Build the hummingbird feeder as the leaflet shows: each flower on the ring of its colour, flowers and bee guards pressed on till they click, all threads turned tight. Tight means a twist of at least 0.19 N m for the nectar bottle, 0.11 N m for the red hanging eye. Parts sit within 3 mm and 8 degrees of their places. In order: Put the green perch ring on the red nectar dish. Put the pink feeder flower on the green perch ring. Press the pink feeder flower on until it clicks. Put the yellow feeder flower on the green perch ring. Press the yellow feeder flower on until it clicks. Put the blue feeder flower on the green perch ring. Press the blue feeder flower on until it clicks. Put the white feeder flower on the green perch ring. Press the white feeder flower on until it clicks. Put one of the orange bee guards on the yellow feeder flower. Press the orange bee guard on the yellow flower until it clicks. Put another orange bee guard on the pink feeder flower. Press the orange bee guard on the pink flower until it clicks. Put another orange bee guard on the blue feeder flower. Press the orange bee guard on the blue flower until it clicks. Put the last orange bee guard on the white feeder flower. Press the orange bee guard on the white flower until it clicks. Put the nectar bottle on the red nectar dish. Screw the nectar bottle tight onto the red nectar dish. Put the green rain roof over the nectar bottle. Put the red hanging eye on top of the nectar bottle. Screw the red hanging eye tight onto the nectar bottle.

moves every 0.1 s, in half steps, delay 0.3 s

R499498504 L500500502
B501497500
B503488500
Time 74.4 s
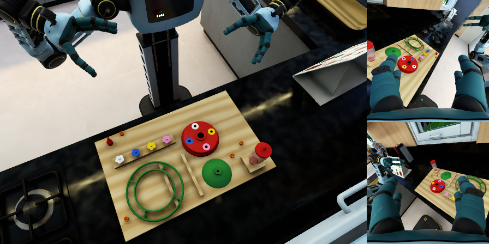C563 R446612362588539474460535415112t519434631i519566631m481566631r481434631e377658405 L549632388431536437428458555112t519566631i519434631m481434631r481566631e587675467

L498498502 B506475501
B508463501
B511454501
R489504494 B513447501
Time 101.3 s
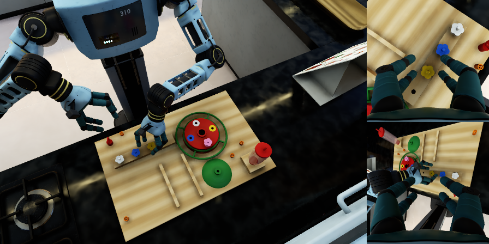C563 R442652332557581487425545451046t519469631i519531631m481531631r481469631e349652348 L468702330474586456414500551047t519532631i519469631m481469631r481531631e528674412

hold
L502510500
L502522500
L502522500
L502516502
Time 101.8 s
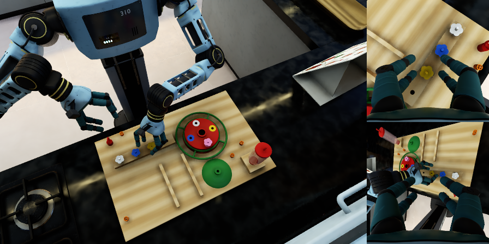C563 R442652332557581487425545451046t519469631i519531631m481531631r481469631e349652348 L468702330474586456414500551047t519532631i519469631m481469631r481531631e528674412

L502506502
hold
hold
L502502502t500494499i500506500m500505500r500494500
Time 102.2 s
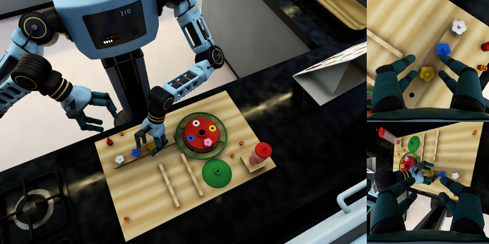C563 R442652332557581487425545451046t519469631i519531631m481531631r481469631e349652348 L468705329474586456414500551047t519532631i519469631m481469631r481531631e528675413

Lt500488499i500512500m500511500r500489500
L502502502t500494500i500505500m500505500r500495500
Lt500494499i500510498m500511498r500490498
Lt500497500i500504500m500504500r500496500
hold
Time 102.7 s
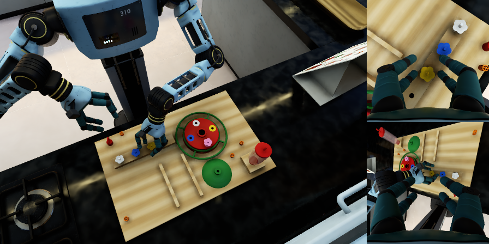C563 R442652332557581487425545451046t519469631i519531631m481531631r481469631e349652348 L468706329474586456414500551037t519526631i519473631m481472631r481527631e528675413

Lt500494498i500510497m500511497r500488497
Lt500485494i500522490m500525490r500475489
Lt500483492i500527486m500531485r500470485
L502496502t500490496i500515493m500526489r500475489
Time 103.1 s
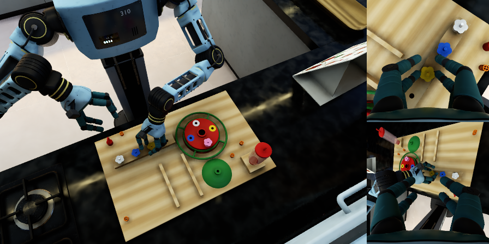C563 R442652332557581487425545451046t519469631i519531631m481531631r481469631e349652348 L468706329474586456414500551024t519520631i519480630m481477631r481522631e528675413

L507474505t500511505i500484507m500502501r500500501e502498498
L519450509e510490497
L554444519m500503501r500499501e532486514
L589452530m500504500r500497500
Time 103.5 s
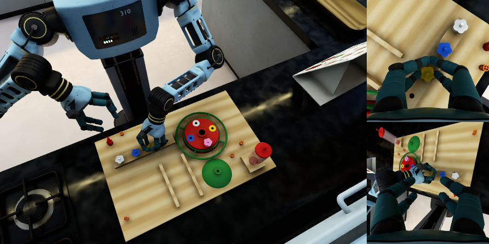C563 R442652332557581487425545451046t519469631i519531631m481531631r481469631e349652348 L468706329474586456414500551000t519508626i519497623m481479630r481520630e528675413

L618464540500498500500m500505499
L631470546r500495499
L635478546
L635484546502498500500m500505498r500494498e562472583
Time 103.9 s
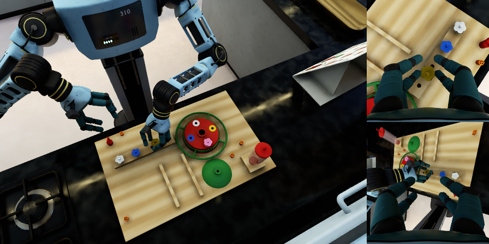C563 R442652332558581487425545451046t519469631i519531631m481531631r481469631e349652348 L475699331474586456414500551021t519519631i519482631m481478632r481522632e533673415

L637494546m500506498e553472586
L637502546502496500500r500493498
L637508546
L631512544m500507498r500493498
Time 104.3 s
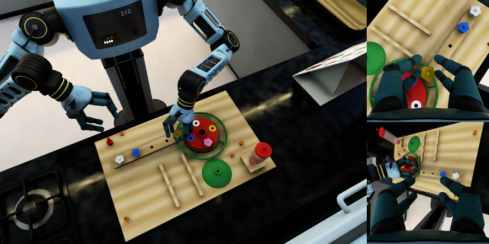C563 R442652332558581487425545451046t519469631i519531631m481531631r481469631e349652348 L496695338474586456414500551023t519519631i519481631m481479632r481522632e545669428

L606518536500498498500r500492498
L575522526
L542520516m500508498r500491498
L523512509
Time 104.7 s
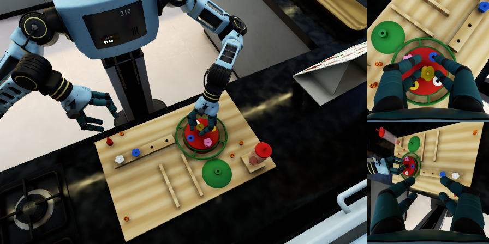C563 R442652332558581487425545451046t519469631i519531631m481531631r481469631e349652348 L519696346474586456413499549023t519519631i519481631m481479632r481522632e552664443

hold
L504502503m500509497r500490497
hold
L500500502
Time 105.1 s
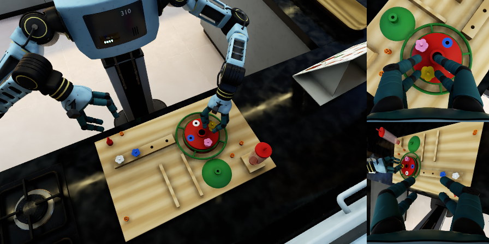C563 R442652332557581487425545451046t519469631i519531631m481531631r481469631e349652348 L529699349475586455413500549023t519519631i519481631m481479632r481522632e554661448

Lm500510497r500489497
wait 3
Lm500511496r500488496
hold
L498498502m500512496
Lr500488496
Lr500487496
hold
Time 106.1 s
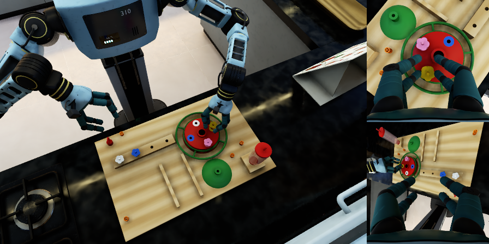C563 R442652332557581487425545451046t519469631i519531631m481531631r481469631e349652348 L529699349475586456413500549023t519519631i519481631m481479631r481521631e554661449

Lm500513496
hold
L500502502m500514496r500486495
L500504500
L500510500
L500518500m500515496r500486495
L500518502
L500514502r500485495
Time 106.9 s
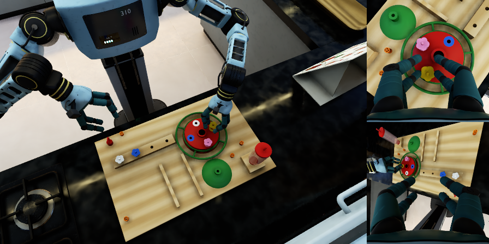C563 R442652332557581487425545451046t519469631i519531631m481531631r481469631e349652348 L530700349475586456413500549023t519519631i519481631m481479631r481521631e554661449

Lm500516495
hold
hold
Lm500517495
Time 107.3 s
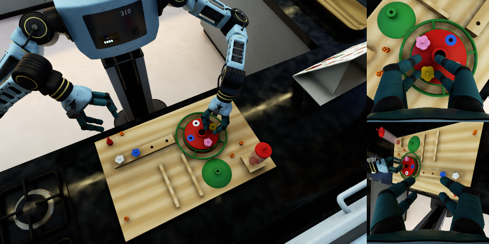C563 R442652332557581487425545451046t519469631i519531631m481531631r481469631e349652348 L530702348475586456413500549023t519519631i519481631m481479632r481521631e554662449

Lt500507500i500493500m500510496r500491496
Lt500514500i500486500m500502497r500500497
Lm500499497r500502497
Lm500497498r500503498
Lm500496499r500505499
Lm500494500r500506501
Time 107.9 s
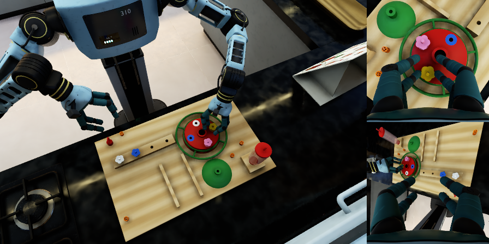C563 R442652332557581487425545451046t519469631i519531631m481531631r481469631e349652348 L530703348475586456413500549034t519526631i519475631m481479631r481522631e554662449

L498494502m500492502r500508502
L500476502m500493502
L502458500
L519460490
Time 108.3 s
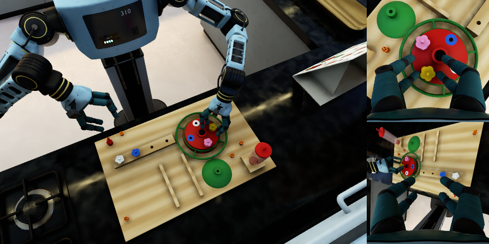C563 R442652332557581487425545451046t519469631i519531631m481531631r481469631e349652348 L530703348475586456413500549050t519533631i519467631m481475629r481526629e554662449

L535474480m500498500
L541494477
L535506480r500501500
L522514489
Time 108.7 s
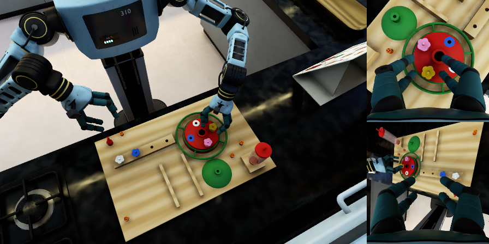C563 R442652332557581487425545451046t519469631i519531631m481531631r481469631e349652348 L530698348475586456413500549050t519533631i519467631m481468631r481532631e554661448

L511520495
L504522499
L502526500
Lr500500501
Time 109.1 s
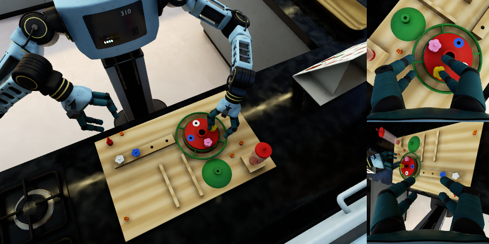C563 R443652332557581487425545451046t519469631i519531631m481531631r481469631e349652348 L536698344475586456413500549050t519533631i519467631m481467631r481532631e554661445

L504524499
Lr500501502
Lr500501503
hold
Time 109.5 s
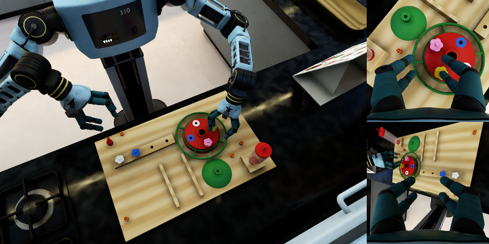C563 R442652333558581487425545451046t519469631i519531631m481531631r481469631e349652348 L537699344474586456413499549050t519533631i519467631m481467631r481532629e554661444

hold
R513526496494486503500 L499498504r500500503
R521554491485472506500 L501478510r500500503
R528578490481462510500 L508464533
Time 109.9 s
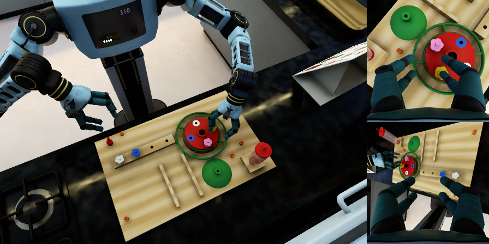C563 R442652333558581487425545451046t519469631i519531631m481531631r481469631e349652348 L537699344474586456413498549050t519533631i519467631m481467631r481533630e554661444

R529584492476458511500 L518456561
R527586495476458511500 L525460588r500500499
R527588495475456509500 L529466599
R527590492475456509500 L529476589
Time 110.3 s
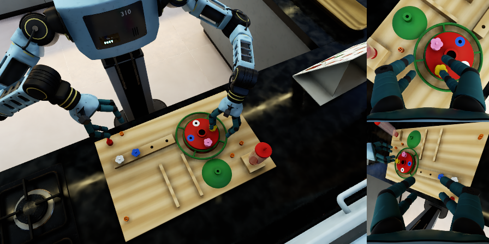C563 R446661330556582490432539437046t519469631i519531631m481531631r481469631e350654348 L538696346475586456413499548050t519533631i519467631m481467631r481533633e555660445

R528590490474456511500 L523484570r500500499
R528590488476456511500 L516490545
R528590488476458511500 L509494525
R526590489476458511500
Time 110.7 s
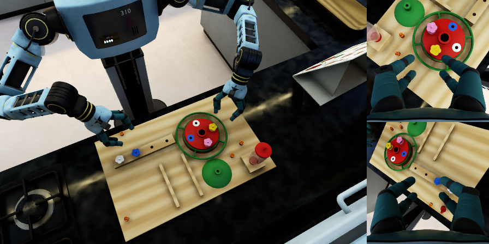C563 R450675329554584492449525418046t519469631i519531631m481531631r481469631e352659349 L543691361476586455412501548050t519533631i519467631m481467631r481533632e558650461

R526588489475458509500 L499498508
R521582493477462509500
R517572494481468508500
R510550497
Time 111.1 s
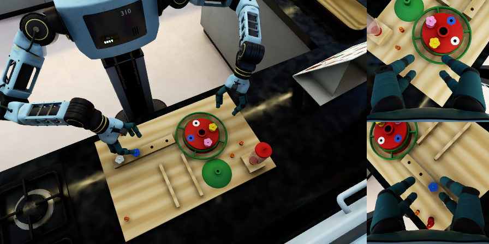C563 R455690327550586494470511405046t519469631i519531631m481531631r481469631e356663349 L545690365475586455413500549050t519533631i519467631m481467631r481533631e559643466

R506530499494490501500
R502514500
hold
hold
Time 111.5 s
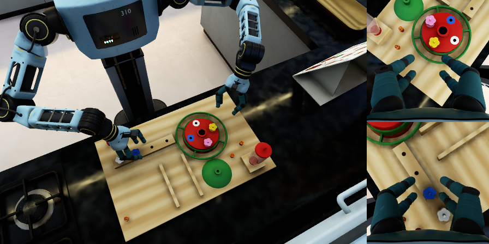C563 R458701326548588494486500401046t519469631i519531631m481531631r481469631e359666350 L545690365475586455413500549050t519533631i519467631m481467631r481533631e559642467

hold
hold
hold
R498500500
R496500499
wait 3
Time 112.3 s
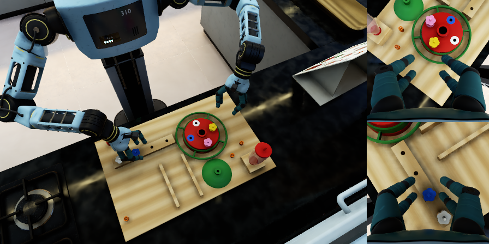C563 R458703326548587493487500401046t519469631i519531631m481531631r481469631e359666350 L545690365475586456413500549050t519533631i519467631m481467631r481533631e559642467

R498510500
R496518497
R496520497
hold
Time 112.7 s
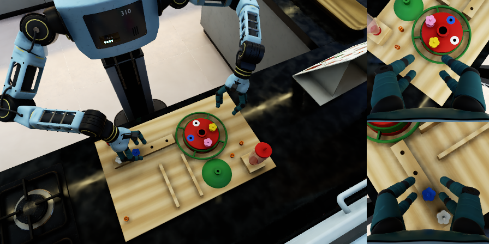C563 R458703325548587493487500401046t519469631i519531631m481531631r481469631e359666350 L545690365475586456413500549050t519533631i519467631m481467631r481533631e559642467

R498506500
hold
hold
hold
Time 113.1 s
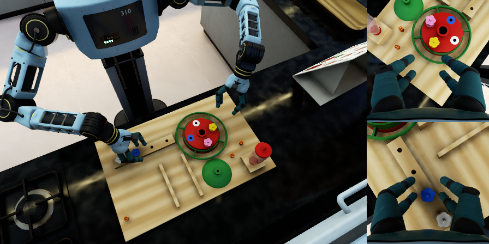C563 R458705325548587494487500401046t519469631i519531631m481531631r481469631e359667351 L545690365475586456413500549050t519533631i519467631m481467631r481533631e559642467

R500502502t500506500i500494500m500494500r500506500
R500504502t500503500i500497500m500496500r500503500
Rt500511498i500484497m500483496r500516497
Rt500505500i500495500m500494500r500505500
Rt500504500i500496500m500495500r500504500
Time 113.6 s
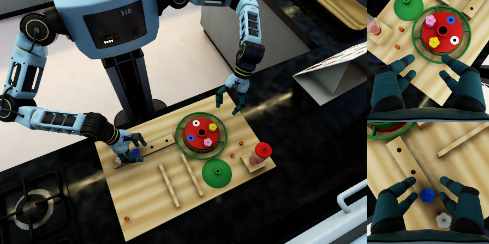C563 R458706325548587493487500401042t519471631i519529631m481529631r481471631e359667351 L545690365475586456413500549050t519533631i519467631m481467631r481533631e559642467

Rt500503501i500499501m500502501r500497501
Rt500507498i500489497m500488497r500512497
Rt500516494i500475490m500474489r500526490
Rt500520491i500469484m500467483r500534484
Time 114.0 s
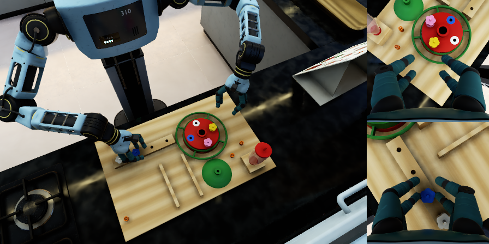C563 R458706325548587493487500401028t519477631i519522630m481522631r481477631e359667351 L545690365475586456413500549050t519533631i519467631m481467631r481533631e559642467

R498494502t500511495i500482491m500472487r500528487
R502474502t500489505i500517507m500500501r500502501
R511454506500498500500e520498488
R540454515500496500500m500499501r500503501
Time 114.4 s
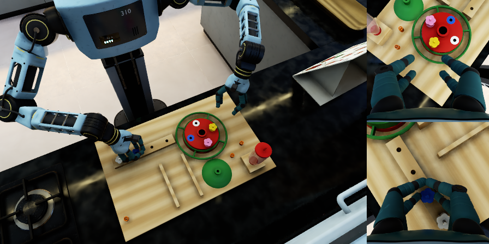C563 R458706325548587493487500401000t519491626i519502624m481520630r481479630e359667351 L545690365475586456413500549050t519533631i519467631m481467631r481533631e559643467

R573468526500492500500m500497500
R601482532500490500500i500503501r500505499
R614490535500488500500m500495499
R620490538500488500500
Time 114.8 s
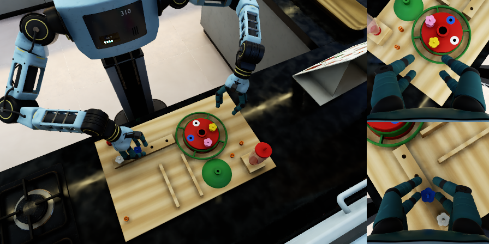C563 R462700326548587494488500401021t519481631i519518630m481522632r481478632e361667349 L545690365475586456413500549050t519533631i519467631m481467631r481533631e559643467

R620490540500486500500m500494499r500505498
R620490542498486498500r500506498
R618492540498486498500m500493498e616494505
R616492540498488498500r500506498e615490513
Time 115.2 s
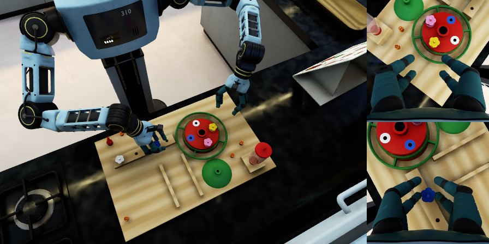C563 R481699331548588498495500400023t519480631i519519631m481522632r481478632e378669346 L545690365475586456413500549050t519533631i519467631m481467631r481533631e559643467

R610494537500488498500 L498498502
R587500530m500492498r500507498
R562508522498494498500m500492497
R533510512r500508498
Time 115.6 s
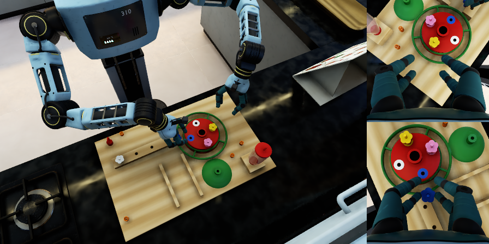C563 R501698338548588501502500400023t519480631i519520631m481522632r481478632e398668346 L545690365475586456413500549050t519533631i519467631m481467631r481533631e559643467

R515508506m500492497
R506504503m500491497r500509497
hold
hold
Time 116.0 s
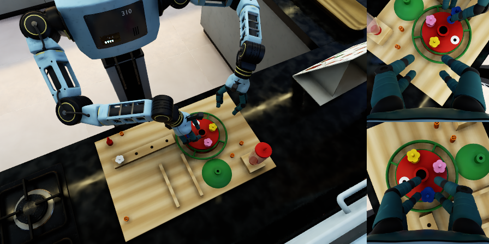C563 R511699341548588503506500400023t519480631i519520631m481521631r481478632e410666348 L545690365475586456413500549050t519533631i519467631m481467631r481533631e559642467

R498500502500500500500r500510497
Rm500490497
hold
Rr500511497
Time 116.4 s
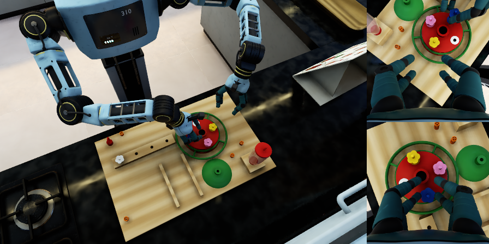C563 R512699341548588503506500400023t519480631i519520631m481521631r481479631e410666348 L545690365475586456413500549050t519533631i519467631m481467631r481533631e559642467

Rm500489497
R496500499
R494502497r500512497
R494508497m500488497
R494516497
R496518499r500513496
hold
Rm500487496
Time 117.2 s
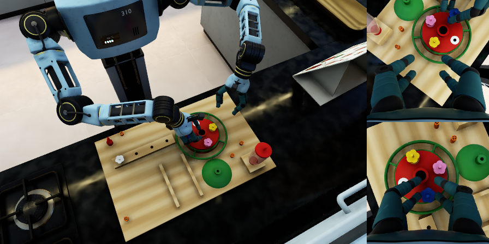C563 R512700341548588503506500400023t519480631i519520631m481521631r481479631e410666348 L545690365475586456413500549050t519533631i519467631m481467631r481533631e559642467

hold
Rr500514496
Rm500486496
Rt500494500i500506500m500492497r500508497
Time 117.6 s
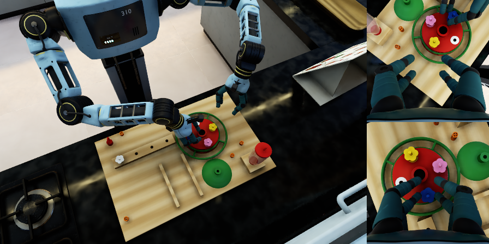C563 R512702341548588503506500400023t519480631i519520631m481521632r481479631e410667349 L545690365475586456413500549050t519533631i519467631m481467631r481533631e559642467

Rt500487500i500514500m500501498r500499498
Rt500488500m500504498r500496498
Ri500509500m500505498r500495498
Rm500506499r500494499
Rm500508501r500492501
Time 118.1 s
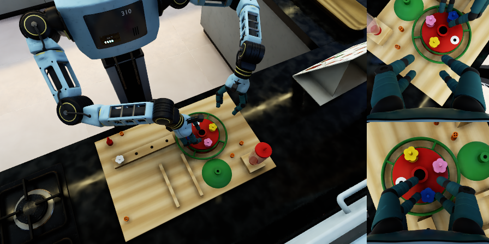C563 R512702341548588503506500400039t519472631i519527631m481522631r481478631e410667349 L545690365475586456413500549050t519533631i519467631m481467631r481533631e559642467

hold
Rm500505501r500495501
R498496502r500497501
R498478502
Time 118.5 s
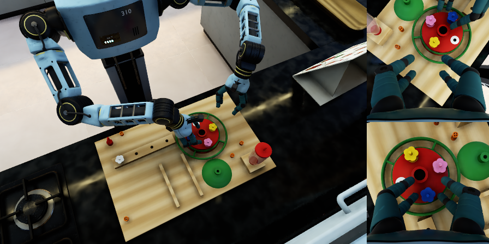C563 R512702341548588503506500400049t519467631i519533631m481529630r481471630e410667349 L545690365475586456413500549050t519533631i519467631m481467631r481533631e559642467

R496460497
R499460478
R502474458
R502494452
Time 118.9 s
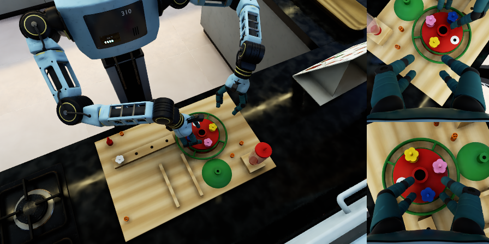C563 R512702341548588503506500400049t519467631i519533631m481532631r481467631e410666349 L545690365475586456413500549050t519533631i519467631m481467631r481533631e559642467

R501506460
R499514476
R498520488
R499522494
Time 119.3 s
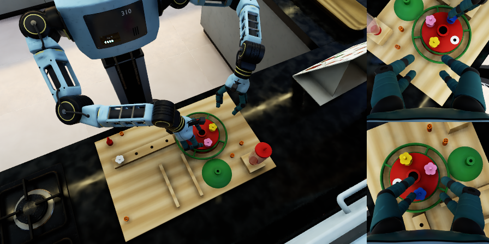C563 R512697335548588503506500400049t519467631i519533631m481533631r481467631e411663347 L545690365475586456413500549050t519533631i519467631m481467631r481533631e559642467

R499524496
hold
Rr500502500
R499518496r500502501
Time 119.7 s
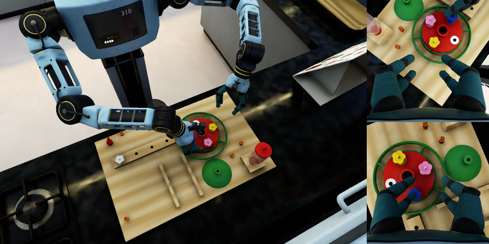C563 R513700332548587503506500400049t519467631i519533631m481533631r481466631e412663347 L545690366475586455413500549050t519533631i519467631m481467631r481533631e559642467

hold
hold
R492490499t500501500i500499500m500499500r500502501e496506501 L512512504500506500500
R484468500t500504499i500493499m500494499r500507500 L525526509502512500500
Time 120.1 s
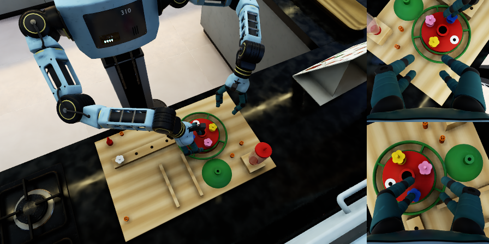C563 R513700332548588504506501400049t519467631i519533631m481533631r481465630e412663347 L545690366475586455413500549050t519533631i519467631m481467631r481533631e559643466

R452466496496502499500t500508499i500487498m500488499r500513499 L531532512502516500500
R417474489498506500500t500511498i500483496m500484497r500517497 L525528511502514498500
R385492483498508500500t500497501i500504501m500503501r500498501 L515518510500510498500
R372502479500510500500 L507512507
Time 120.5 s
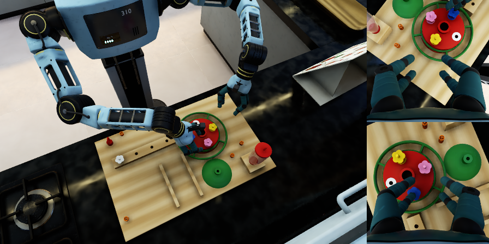C563 R512698332548588504506501400044t519470631i519530631m481530630r481468631e412663347 L548693366473586457415499552050t519533631i519467631m481467631r481533631e559643467

R368508476500510500500i500511502e381522496
R368512476502510500500e382518505
R368512474502510502500
R368512476502508502500
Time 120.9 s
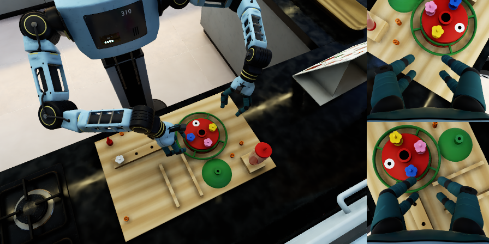C563 R494696329549587500501500400042t519470631i519528631m481528631r481471631e397666344 L550696368471586459418500557050t519533631i519467631m481467631r481533631e558644467

R366510476500508502500m500501500
R366510476500510502500
R366510476500510502500
R372512477502510502500
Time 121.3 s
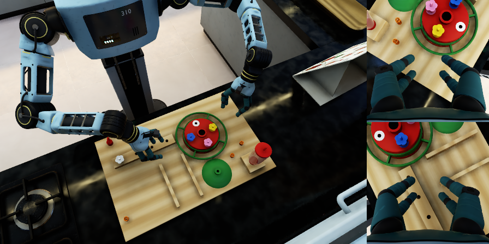C563 R473698324548587498495500400047t519468631i519531631m481531631r481469631e377668345 L551697368471586459418500557050t519533631i519467631m481467631r481533631e558644467

R394514480
R421518486502506502500
R453514492
R474510497 L500500502
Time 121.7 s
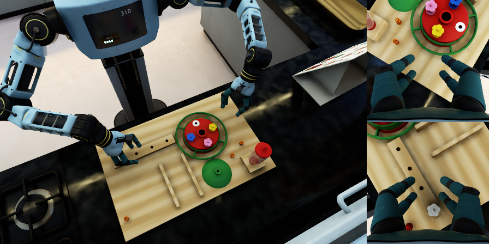C563 R454700321548588495490499400047t519468631i519531631m481531631r481468631e357664350 L551696368471587459418500557050t519533631i519467631m481467631r481533631e558644467

R488504498
R492502501
hold
R496500501
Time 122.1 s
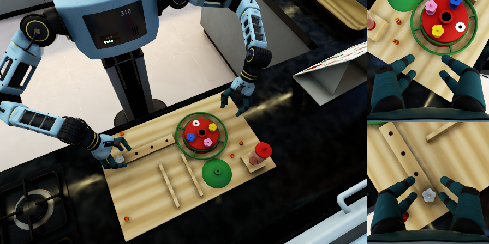C563 R444702319547588494488500401047t519468631i519531631m481531631r481468631e348661353 L551696368471587459418500557050t519533631i519467631m481467631r481533631e558644466

hold
hold
R498510500
R498520500
R498522500
